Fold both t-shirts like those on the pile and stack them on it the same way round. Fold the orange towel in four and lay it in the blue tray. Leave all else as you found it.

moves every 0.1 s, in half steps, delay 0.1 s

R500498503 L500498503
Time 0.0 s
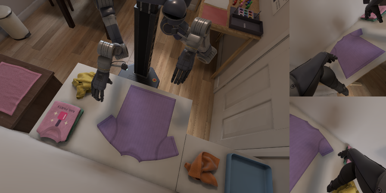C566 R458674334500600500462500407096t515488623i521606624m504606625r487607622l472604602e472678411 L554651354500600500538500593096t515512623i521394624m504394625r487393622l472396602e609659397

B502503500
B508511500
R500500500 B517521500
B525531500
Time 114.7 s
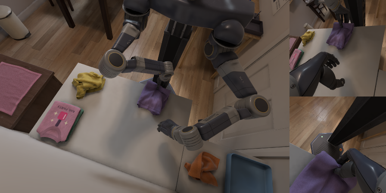C566 R538705360483591462537542583000t515538626i522551626m504552626r487547621l473549609e475613335 L546680279514597478552474419049t515485624i521421625m504421625r487420622l472418609e619624296

R495444491504500499500e474462510
R491432487506500497500
R491434484506500497500
R489436483506500497500
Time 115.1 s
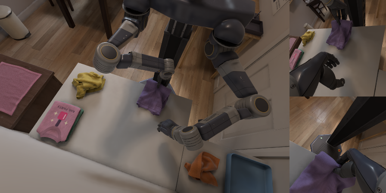C566 R537691357484592465538538584000t515538625i522551626m504552626r487547621l473549609e468605338 L546680279514597478552475419049t515485624i521421625m504421625r487420622l472418609e619623296

R490436480507500496500e464474522
R488438475507500496500e466476523
R486440472509500498500e468482521
R483440472507500499500e472484520
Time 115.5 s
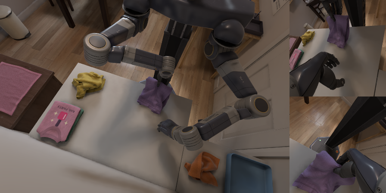C566 R534678351487595471539532586000t515538625i522551626m504552626r487547621l473549609e461600343 L546680279514597478552474419049t515485624i521421625m504421625r487420622l472418609e619624296

R482442471506500497500e475486520
R482444468507500496500e476488519
R482444468507500496500e482490516
R482442468509502498500e484488515
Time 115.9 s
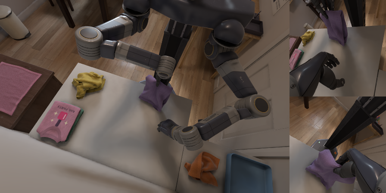C566 R530665344490597476540526588000t514538625i523551626m504552626r487547621l473549609e455597347 L546680279514597478552474419049t515485624i521421625m504421625r487420622l472418609e619624296

R480444467509504498500e485490513
R479444465507504496500e492492510
R480446467507502496500e494490508
R479446465509502498500
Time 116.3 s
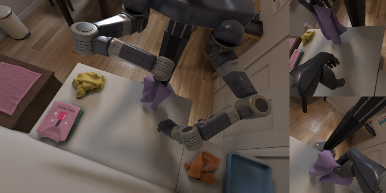C566 R526653337492598483542519589000t514538625i523551626m504552626r487547621l473549609e453595349 L546680279514597478552474419049t515485624i521421625m504421625r487420622l472418609e619624296

R478448464510504496500
R476452465512506495500
R475458469512510495500e496498504
R478470479507518493500e487496512
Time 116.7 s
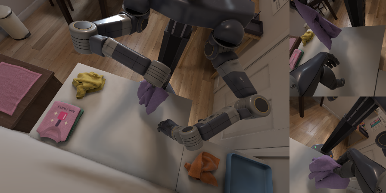C566 R521643329496600492547509588000t514538625i523551626m504552626r487547621l473549609e452594350 L546680279514597478552474419049t515485624i521421625m504421625r487420622l472418609e619624296

R481482488504526496500e478496520
R480488493503530497500e473500524
R480490496503532494500e472498528
R479492498503532494500
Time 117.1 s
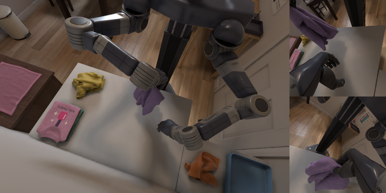C566 R517639326498600496565504576000t514538625i523551626m504552626r487547621l473549609e447594355 L546680279514597478552474419049t515485624i521421625m504421625r487420622l472418609e619624296

R479492500502530496500
R480492502502530496500
R480492502503530494500e472516528
R479492500503530494500e470528527
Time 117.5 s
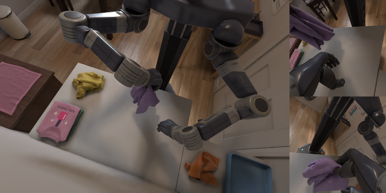C566 R513638326501600498581500559000t514538625i523551626m504552626r487547621l473549609e440595362 L546680279514597478552474419049t515485624i521421625m504421625r487420622l472418609e619624296

R477494502504530496500
R479496503504530496500
R479494503503532494500
R477494505502532496500
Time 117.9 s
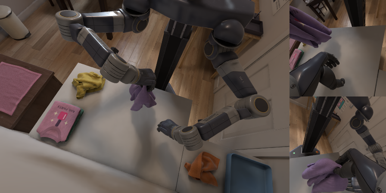C566 R508637326505600500592496538000t514538625i523551626m504552626r487547621l473549609e434598370 L546680279514597478552474419049t515485624i521421625m504421625r487420622l472418609e619624296

R477496505502530496500e480500540
R479498503503530494500e483502537
R480500502503528494500e483512535
R487500501503518497500e489516518
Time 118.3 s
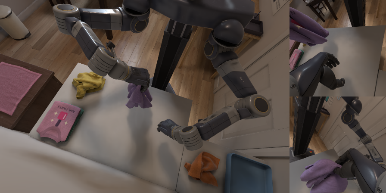C566 R503637326508600501598492516000t514538625i523551626m504552626r487547621l473549609e429599379 L546680279514597478552474419049t515485624i521421625m504421625r487420622l472418609e619624296

Re497508503
R501498501
hold
hold
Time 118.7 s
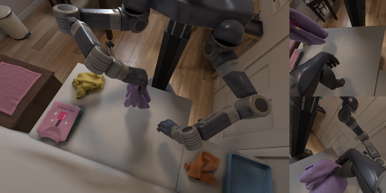C566 R502637326509600502599491513000t514538625i523551626m504552626r487547621l473549609e429600380 L546680279514597478552474419049t515485624i521421625m504421625r487420622l472418609e619624296

hold
hold
Re499514496
Re498540489
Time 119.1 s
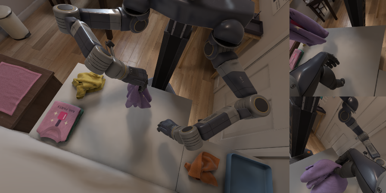C566 R502637326509600501599491513000t514538625i523551626m504552626r487547621l473549609e429601379 L545680279514597478552474419049t515485624i521421625m504421625r487420622l472418609e619624296

Re501564477
Re505568473
Re510566475 Le496500498
Re512564475
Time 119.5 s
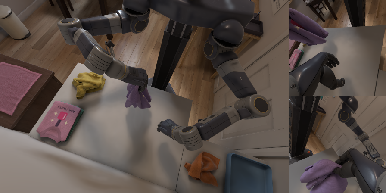C566 R502637326509600502599491513000t514538625i523551626m504552626r487547621l473549609e429615375 L545680279514597478552474419049t515485624i521421625m504421625r487420622l472418609e619624296

R494498503499508499500e504550496
R486498502497522497500
R479498503497530497500
R476500503499530496500
